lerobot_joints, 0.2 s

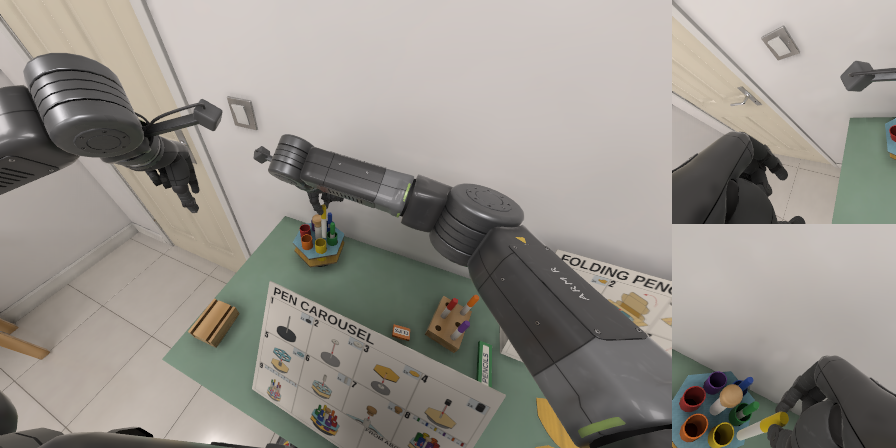R joints 82 -6 -82 68 42 -101 94, 537 83 263, -1 -1 -100, 89 -45 0, 3, tips 15 34 124, 16 59 125, 7 45 63, -10 43 56, -22 42 51. L joints 104 68 -80 128 71 -100 80, 398 304 400, 0 0 -100, -90 -43 0, 26, tips 15 -19 124, 15 -75 126, 7 -43 74, -10 -40 66, -22 -39 59. Torso joints 396. Base. Head 5 46. Camera 73 11 689, 69 6 -72, 9 -100 0
{"right_j1.pos": 82.0, "right_j2.pos": -6.2, "right_j3.pos": -81.7, "right_j4.pos": 68.3, "right_j5.pos": 42.3, "right_j6.pos": -100.6, "right_j7.pos": 94.4, "right_grip.pos": 3, "right_thumb_x.pos": 15.4, "right_thumb_y.pos": 34.2, "right_thumb_z.pos": 123.8, "right_index_x.pos": 16.2, "right_index_y.pos": 59.1, "right_index_z.pos": 124.9, "right_middle_x.pos": 6.8, "right_middle_y.pos": 45.0, "right_middle_z.pos": 62.9, "right_ring_x.pos": -10.1, "right_ring_y.pos": 43.2, "right_ring_z.pos": 55.5, "right_little_x.pos": -22.0, "right_little_y.pos": 41.8, "right_little_z.pos": 50.9, "left_j1.pos": 104.3, "left_j2.pos": 68.3, "left_j3.pos": -80.4, "left_j4.pos": 128.3, "left_j5.pos": 70.8, "left_j6.pos": -100.2, "left_j7.pos": 79.7, "left_grip.pos": 27, "left_thumb_x.pos": 14.6, "left_thumb_y.pos": -18.6, "left_thumb_z.pos": 123.9, "left_index_x.pos": 15.2, "left_index_y.pos": -75.4, "left_index_z.pos": 125.6, "left_middle_x.pos": 6.7, "left_middle_y.pos": -43.2, "left_middle_z.pos": 73.6, "left_ring_x.pos": -9.9, "left_ring_y.pos": -39.9, "left_ring_z.pos": 66.3, "left_little_x.pos": -21.6, "left_little_y.pos": -38.8, "left_little_z.pos": 59.4, "t1.pos": 396.4, "forward.pos": 0.0, "left.pos": 0.0, "turn_left.pos": 0.0, "pan.pos": 5.0, "tilt.pos": 46.0}

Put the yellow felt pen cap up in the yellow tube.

{"right_j1.pos": 83.4, "right_j2.pos": -9.4, "right_j3.pos": -87.6, "right_j4.pos": 62.4, "right_j5.pos": 46.1, "right_j6.pos": -95.8, "right_j7.pos": 97.8, "right_grip.pos": 0, "right_thumb_x.pos": 16.4, "right_thumb_y.pos": 44.6, "right_thumb_z.pos": 120.7, "right_index_x.pos": 17.2, "right_index_y.pos": 49.0, "right_index_z.pos": 122.2, "right_middle_x.pos": 6.7, "right_middle_y.pos": 45.0, "right_middle_z.pos": 62.8, "right_ring_x.pos": -10.4, "right_ring_y.pos": 42.7, "right_ring_z.pos": 55.6, "right_little_x.pos": -21.6, "right_little_y.pos": 41.7, "right_little_z.pos": 50.9, "left_j1.pos": 104.5, "left_j2.pos": 68.0, "left_j3.pos": -80.4, "left_j4.pos": 128.3, "left_j5.pos": 71.0, "left_j6.pos": -100.5, "left_j7.pos": 79.9, "left_grip.pos": 27, "left_thumb_x.pos": 14.7, "left_thumb_y.pos": -18.5, "left_thumb_z.pos": 123.9, "left_index_x.pos": 15.2, "left_index_y.pos": -75.6, "left_index_z.pos": 125.6, "left_middle_x.pos": 6.7, "left_middle_y.pos": -43.2, "left_middle_z.pos": 73.7, "left_ring_x.pos": -10.0, "left_ring_y.pos": -40.0, "left_ring_z.pos": 65.9, "left_little_x.pos": -21.2, "left_little_y.pos": -39.2, "left_little_z.pos": 59.1, "t1.pos": 395.6, "forward.pos": 0.0, "left.pos": 0.0, "turn_left.pos": 0.0, "pan.pos": 5.0, "tilt.pos": 46.0}
